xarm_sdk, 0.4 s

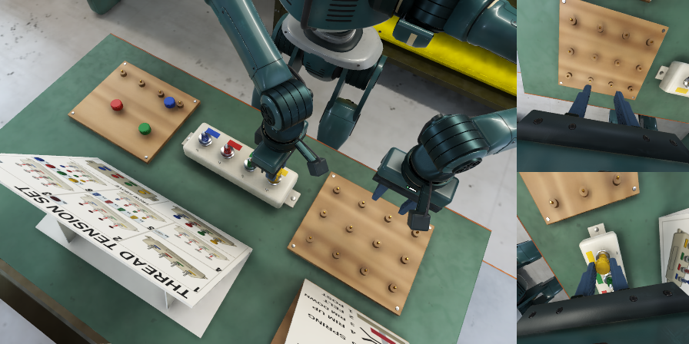R 450 109 99, 0 0 -100, 100 -5 0, 25. L 406 328 130, -1 0 -100, 1 -100 0, 42. Base. Camera 734 225 706, -38 -21 -90, -53 85 3
right.set_servo_cartesian([450.1, 109.5, 99.4, -180.0, 0.0, 87.0])
right.set_gripper_position(192)
left.set_servo_cartesian([406.0, 328.5, 129.8, 179.8, 0.4, 0.5])
left.set_gripper_position(327)
base.move(0.0, 0.0, 0.0)

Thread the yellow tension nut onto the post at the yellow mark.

right.set_servo_cartesian([449.9, 109.5, 99.0, -180.1, 0.0, 104.2])
right.set_gripper_position(308)
left.set_servo_cartesian([406.3, 328.7, 129.5, 179.7, 0.4, 0.5])
base.move(-0.2, -0.1, 0.0)
